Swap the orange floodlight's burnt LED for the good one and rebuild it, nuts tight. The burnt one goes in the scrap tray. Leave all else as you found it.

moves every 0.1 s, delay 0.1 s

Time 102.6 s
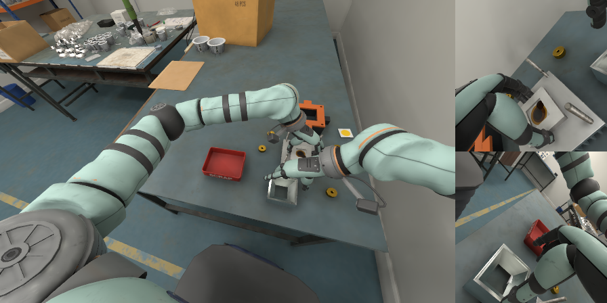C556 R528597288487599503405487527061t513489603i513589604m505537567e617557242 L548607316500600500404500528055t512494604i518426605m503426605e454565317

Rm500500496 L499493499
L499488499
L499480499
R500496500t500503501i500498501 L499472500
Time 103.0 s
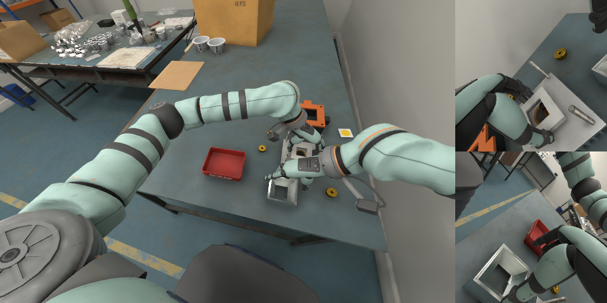C556 R528597288487599503405487527061t513489603i513589604m505536563e617557242 L548603316500600500404500528055t512494604i518426605m503426605e454562318

R503487504500500499500t500508501i499492501 L496463503
R507479509499500497500t500510498i499489497 L491459507
R513481520499501496500t500511493i500489492 L480473520
R520486531499501496500t500512488i500488487 L469491532
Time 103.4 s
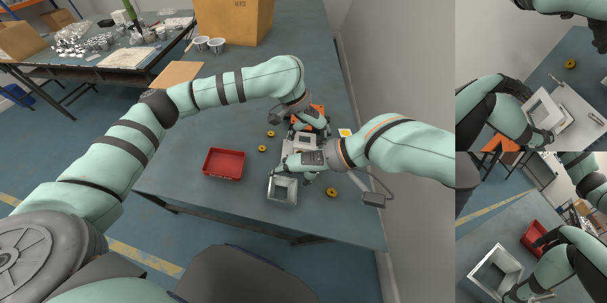C556 R531592292490599503404490527047t513498604i512579604m505537563e616552244 L545588320500600500404500528055t512494604i518426605m503426605e450554320

R524492536499500496500t500510492i500495495 L464499538
R524496536499500496500t500505499i500496499m500500498 L463501538
R525500535499500495500t500501497i500499497m500500499 L464501537
R523505533500501495500t500500499i500500499 L465499537
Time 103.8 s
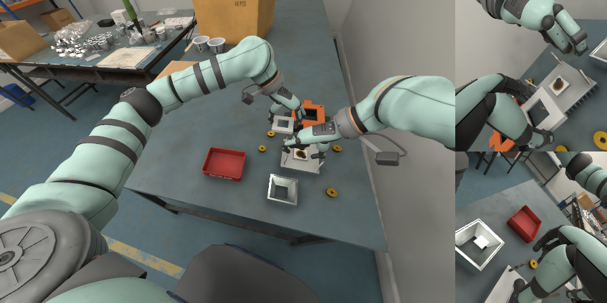C556 R542589307496600500404496528032t513509596i513570596m505537562e613550249 L529588336500600500404500528055t512494604i518426605m503426605e439555320

R515518521500501497500t500503498i500498499m500500499e491507510 L464500537
R506529509500500498500t500500498i500500498m500500501 L466500535
R502527502t500499500i500499499 L472500528500499501500
R501519499t500502499i501496498m500500499 L480499520
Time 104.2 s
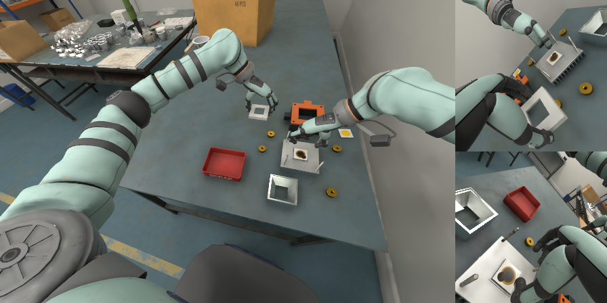C556 R548599316500600499404500528030t513510593i513569593m505537562e611555251 L514589352500600500404500528055t512494604i518426605m503426605e434555319

R500509498t500500498i500501500m500500501 L489498510
Rt500502499i500499500m500500499 L497498502
Rt500499498i500502499m500500501 L500498499501500500500
R500499499
